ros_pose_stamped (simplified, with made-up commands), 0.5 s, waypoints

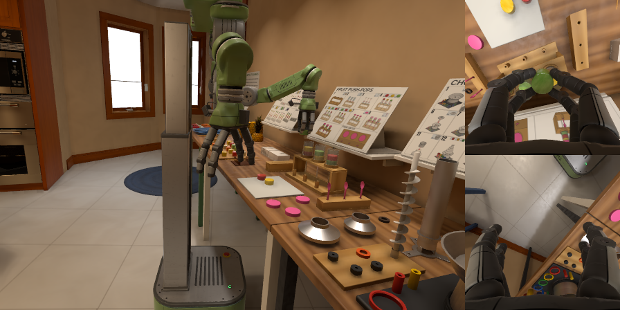R 67 -603 237, 0 0 -100, 71 70 0, 126, tips 18 -74 147, 18 74 147, -18 74 147, -18 -74 147. L 471 -20 243, -1 0 -100, 11 99 0, 21, tips 19 19 146, 18 -18 146, -18 -18 146, -18 18 145. Base. Camera 18 -1222 415, 9 97 -24, 100 -8 5
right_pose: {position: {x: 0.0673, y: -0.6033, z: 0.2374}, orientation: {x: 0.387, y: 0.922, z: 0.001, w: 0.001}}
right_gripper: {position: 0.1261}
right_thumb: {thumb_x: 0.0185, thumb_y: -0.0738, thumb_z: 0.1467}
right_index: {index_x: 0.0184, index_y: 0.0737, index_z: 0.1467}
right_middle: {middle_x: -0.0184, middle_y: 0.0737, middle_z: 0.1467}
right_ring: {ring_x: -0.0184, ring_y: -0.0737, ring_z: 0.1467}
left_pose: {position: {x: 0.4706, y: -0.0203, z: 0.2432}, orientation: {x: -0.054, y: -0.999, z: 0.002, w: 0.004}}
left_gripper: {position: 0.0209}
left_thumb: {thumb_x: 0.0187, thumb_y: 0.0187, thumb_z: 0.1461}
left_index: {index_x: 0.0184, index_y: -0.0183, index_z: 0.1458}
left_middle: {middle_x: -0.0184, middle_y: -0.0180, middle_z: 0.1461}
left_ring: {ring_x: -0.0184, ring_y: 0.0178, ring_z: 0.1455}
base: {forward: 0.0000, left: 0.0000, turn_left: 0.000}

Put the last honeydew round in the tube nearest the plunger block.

right_pose: {position: {x: 0.0673, y: -0.6025, z: 0.2378}, orientation: {x: 0.383, y: 0.924, z: 0.000, w: 0.001}}
right_middle: {middle_x: -0.0184, middle_y: 0.0736, middle_z: 0.1467}
left_pose: {position: {x: 0.5107, y: 0.0025, z: 0.2182}, orientation: {x: -0.053, y: -0.999, z: 0.000, w: 0.000}}
left_gripper: {position: 0.0066}
left_thumb: {thumb_x: 0.0186, thumb_y: 0.0159, thumb_z: 0.1453}
left_index: {index_x: 0.0184, index_y: -0.0143, index_z: 0.1446}
left_middle: {middle_x: -0.0184, middle_y: -0.0136, middle_z: 0.1447}
left_ring: {ring_x: -0.0184, ring_y: 0.0143, ring_z: 0.1444}
base: {forward: 0.0002, left: 0.0000, turn_left: 0.000}
